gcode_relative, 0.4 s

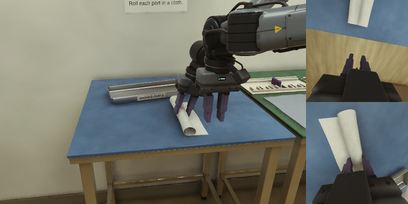R 246 -153 29, 29 -1 -96, 96 -1 29, 32. L 216 60 115, 0 0 -100, -100 1 0, 24. Base. Camera 434 597 405, -10 -91 -41, -99 12 -2

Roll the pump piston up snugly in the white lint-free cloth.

T1 G91 G1 X-1.2 Y0.0 Z0.1 A-0.5 B-23.2 C0.1 S42.2
